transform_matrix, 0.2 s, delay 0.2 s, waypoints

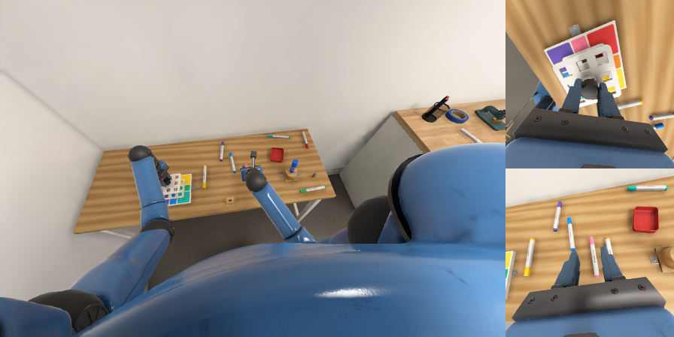R 517 -116 158, 71 -5 -71, -7 -100 0, 40. L 579 298 117, 0 0 -100, 79 -61 0, 31. Base. Camera 96 -18 872, 50 -14 -86, -27 -96 0
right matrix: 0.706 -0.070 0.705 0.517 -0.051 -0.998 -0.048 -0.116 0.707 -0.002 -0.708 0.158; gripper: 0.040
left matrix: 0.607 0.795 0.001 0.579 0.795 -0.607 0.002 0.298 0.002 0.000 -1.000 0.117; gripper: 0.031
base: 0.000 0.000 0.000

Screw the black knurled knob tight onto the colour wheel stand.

right matrix: 0.706 -0.070 0.705 0.517 -0.051 -0.998 -0.048 -0.116 0.707 -0.002 -0.707 0.158
left matrix: 0.614 0.789 0.000 0.579 0.789 -0.614 0.001 0.298 0.001 -0.001 -1.000 0.117; gripper: 0.042
